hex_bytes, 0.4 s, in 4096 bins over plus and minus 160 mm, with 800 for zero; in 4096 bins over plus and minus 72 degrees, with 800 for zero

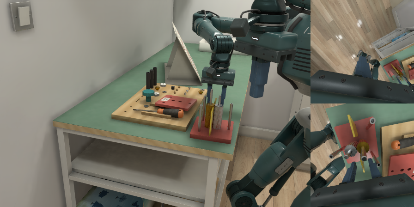R 225 412 1009, -1 100 1, -96 -1 29, 36. L 207 207 565, 0 100 0, -45 0 89, 0. Base. Camera 1310, 1 39 92, 100 -1 0

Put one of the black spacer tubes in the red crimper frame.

7F38205E1800800800AD4800800800800800800FF3800800800
